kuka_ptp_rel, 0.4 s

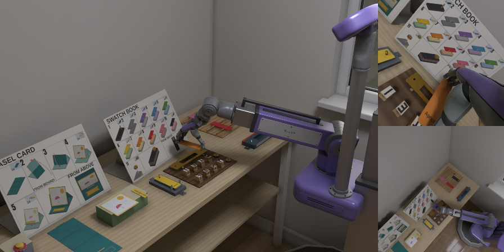R joints -27 102 63 -14 -72 22, 618 258 104, -7 -6 -100, 99 9 -8, 93, tips 16 -20 117, 22 113 114, 5 111 121, -12 109 118, -29 101 98. Torso joints 500. Base. Camera -493 1775 1135, 53 -72 -45, -81 -59 0

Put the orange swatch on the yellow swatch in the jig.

PTP_REL {A1 -8.72, A2 -1.34, A3 37.5, A4 -3.80, A5 -1.35, A6 9.09}
